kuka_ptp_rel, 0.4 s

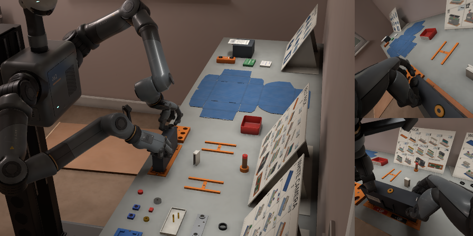R joints 19 60 -37 135 35 -58 79, 510 -93 920, 2 50 -86, 100 -2 1, 34, tips 17 21 124, 26 71 124, 6 71 124, -14 43 56. L joints 119 33 -118 91 -80 83 -41, 509 57 935, 0 -1 -100, -36 -93 1, 18, tips 17 -22 108, 26 -71 109, 6 -43 75, -13 -40 67. Torso joints 614. Base. Camera 929 -1412 1789, -23 85 -47, 97 24 -3

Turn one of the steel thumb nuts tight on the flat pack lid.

R: PTP_REL {A1 0.09, A2 0.01, A3 0.03, A4 0.05, A5 0.07, A6 -0.10, A7 0.03}
R: GRIP(19.3)
L: PTP_REL {A1 -7.26, A2 -5.49, A3 -1.13, A4 -19.47, A5 21.49, A6 13.61, A7 26.34}
L: GRIP(18.5)
